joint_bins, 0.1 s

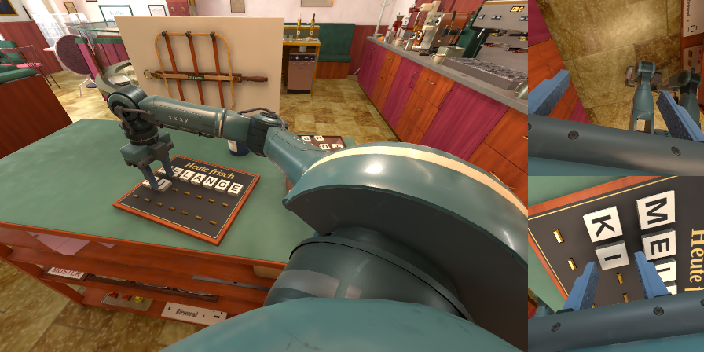R joints 76 37 -65 75 -105 103 21, 557 -254 49, 0 0 -100, 22 -98 0, 47. L joints 4 111 16 124 119 -94 37, 309 350 190, 0 0 -100, 0 -100 0, 110. Torso joints 265. Base. Head -55 40. Camera 78 -69 411, 44 -63 -64, -82 -57 0

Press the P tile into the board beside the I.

125 140 132 141 131 130 146 108 128 128 128 128 128 128 128 255 128 128 128 128 128 128
